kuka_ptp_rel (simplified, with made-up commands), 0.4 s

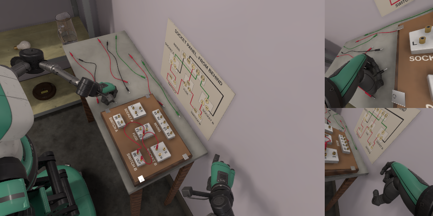R joints 114 63 -100 69 136 -51 -54, 671 -342 115, 22 22 -95, 68 67 31, 34, tips 15 13 111, 16 80 111, 6 43 74, -10 40 66, -22 39 60. L joints 65 54 -59 129 32 -102 93, 495 189 -5, 5 -6 -100, -84 -55 -1, 0, tips 18 -37 105, 19 -54 107, 7 -44 64, -10 -41 57, -21 -41 52. Torso joints 152. Base. Camera 313 -462 900, 35 46 -82, 87 -48 10

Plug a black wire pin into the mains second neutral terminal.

R: PTP_REL {A1 -0.04, A2 0.01, A3 0.01, A4 -0.04, A5 0.05, A6 -0.01, A7 -0.07}
R: GRIP(9.7)
R: SET_thumb({thumb_x 1.2, thumb_y 12.9, thumb_z -1.3})
R: SET_index({index_x 0.9, index_y -12.3, index_z -0.6})
L: PTP_REL {A1 3.59, A2 -2.04, A3 0.81, A4 -0.20, A5 1.62, A6 -3.36, A7 -4.24}
L: SET_middle({middle_x 0.0, middle_y -0.2, middle_z -1.2})
L: SET_ring({ring_x -0.7, ring_y -2.1, ring_z -1.9})
